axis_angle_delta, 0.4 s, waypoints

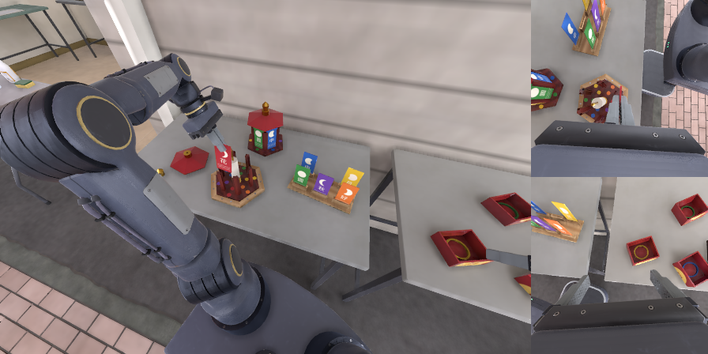R 408 -327 279, 46 21 -86, 41 -91 0, 110. L 336 398 270, 10 -43 -90, -97 -24 0, 2. Camera 35 42 674, 53 34 -78, 55 -84 0

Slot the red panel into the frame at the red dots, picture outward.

right position: 0.0 0.0 0.0
left position: 0.3 0.1 -2.2; rotation: -0.05 -1.00 0.04 0.6; gripper: 0.0
